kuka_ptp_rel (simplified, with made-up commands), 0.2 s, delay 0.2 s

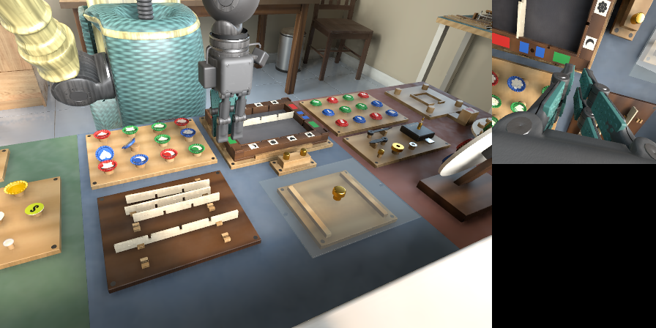R joints 154 16 50 108 -32 -69 -33, 579 43 69, 1 1 -100, 100 0 1, 12. Torso joints 205. Camera 1049 -156 381, -70 37 -61, 41 91 7

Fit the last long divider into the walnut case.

PTP_REL {A1 -1.26, A2 1.88, A3 -2.18, A4 -2.54, A5 -1.60, A6 -1.38, A7 -3.57}
